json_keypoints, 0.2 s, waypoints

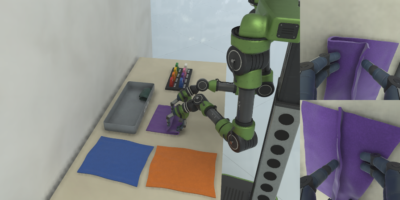R 464 -98 29, 32 17 -93, -82 -44 -36, 41, tips 0 -31 146, 12 27 146, -12 27 146. L 436 48 30, 35 7 -93, 91 19 36, 41, tips 0 31 145, 12 -27 146, -12 -27 146. Base. Camera 5 1274 1080, 36 -75 -55, -91 -40 -4
{"right": {"points": [425.9, -118.1, 141.3, 489.4, -84.8, 40.3, 439.1, -111.5, 18.4], "thumb": [0.0, -31.2, 145.5], "index": [11.5, 27.1, 145.9], "middle": [-11.5, 26.9, 146.0]}, "left": {"points": [393.9, 39.1, 142.2, 464.0, 53.5, 41.2, 408.2, 41.8, 19.2], "thumb": [0.0, 31.1, 145.3], "index": [11.5, -26.9, 146.1], "middle": [-11.5, -27.4, 146.3]}, "base": [0.0, 0.0, 0.000]}

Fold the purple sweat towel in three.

{"right": {"points": [423.9, -118.3, 137.3, 490.4, -83.1, 37.6, 433.0, -113.6, 12.7], "index": [11.5, 36.1, 148.2], "middle": [-11.5, 36.0, 147.9]}, "left": {"points": [393.2, 39.2, 139.5, 466.7, 54.6, 39.8, 403.9, 41.5, 15.2], "thumb": [0.0, 31.2, 145.3], "index": [11.5, -34.0, 147.1], "middle": [-11.5, -35.6, 147.3]}, "base": [-0.1, 0.0, 0.000]}
